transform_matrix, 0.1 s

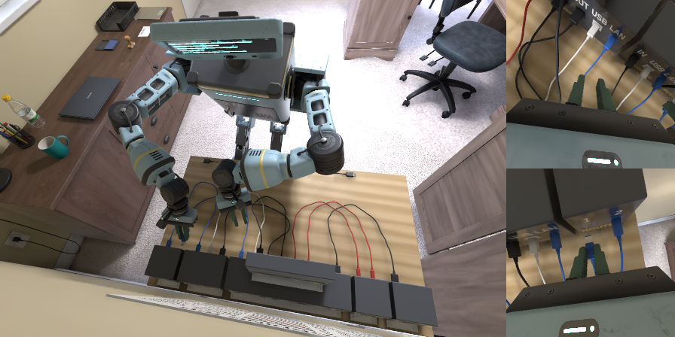R 667 -76 63, 49 7 -87, 14 -99 0, 14. L 567 120 104, 42 27 -86, 54 -84 0, 23. Base. Camera 785 308 932, -46 -22 -86, -29 95 -8
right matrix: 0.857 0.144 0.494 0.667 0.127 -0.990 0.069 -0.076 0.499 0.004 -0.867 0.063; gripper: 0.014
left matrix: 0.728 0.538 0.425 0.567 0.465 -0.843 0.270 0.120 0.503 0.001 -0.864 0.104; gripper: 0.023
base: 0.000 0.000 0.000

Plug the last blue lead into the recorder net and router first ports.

right matrix: 0.857 0.144 0.494 0.673 0.127 -0.990 0.069 -0.077 0.499 0.004 -0.867 0.063; gripper: 0.000
